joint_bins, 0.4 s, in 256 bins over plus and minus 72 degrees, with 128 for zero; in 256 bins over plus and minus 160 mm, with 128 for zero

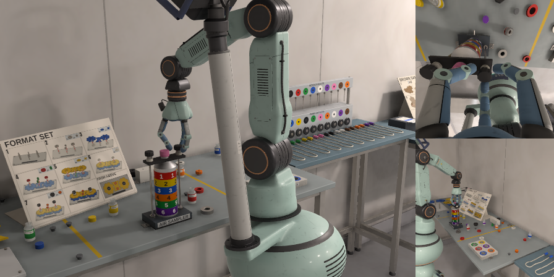R joints -5 -14 127 0 58 137, 286 29 1090, 0 2 -100, -67 -74 -2, 35, tips 0 -26 146, 22 13 146, -22 13 147. Torso joints 269. Base. Camera -763 1107 1539, 63 -73 -27, -76 -65 -2

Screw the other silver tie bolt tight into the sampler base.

130 122 116 128 146 126 125 128 114 128 141 134 128 116 134 128 128 128 128 128
